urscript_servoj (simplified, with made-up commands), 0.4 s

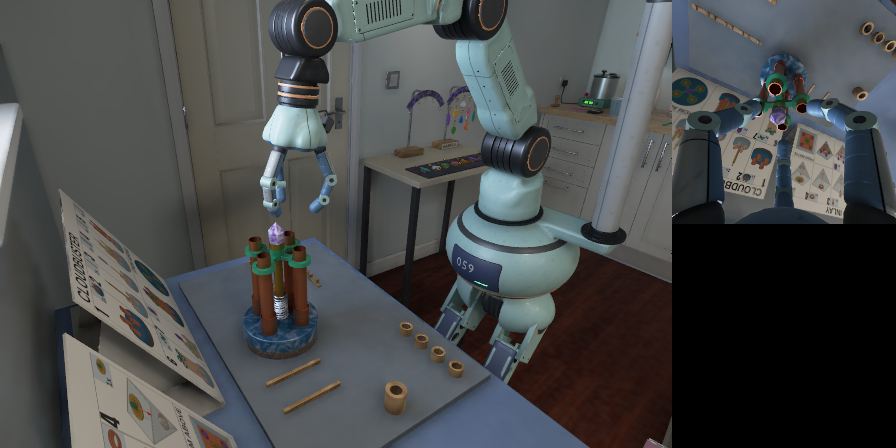R joints 1 26 68 0 71 -85, 592 -9 261, 12 0 -99, 10 99 1, 60, tips 0 -38 147, 33 19 146, -33 19 146. Torso joints 273. Base. Camera 896 515 509, -54 -72 -43, -80 60 1
servoj([0.0160, 0.4605, 1.1808, 0.0037, 1.2453, -1.4864])
rq_move(148)
set_thumb([0.000, -0.038, 0.147])
set_index([0.033, 0.019, 0.146])
set_middle([-0.033, 0.019, 0.146])
set_torso([0.273])
set_base([0.000, 0.000, 0.0000])

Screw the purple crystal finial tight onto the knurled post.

servoj([0.0144, 0.1529, 1.6836, 0.0042, 0.8450, -1.4858])
rq_move(147)
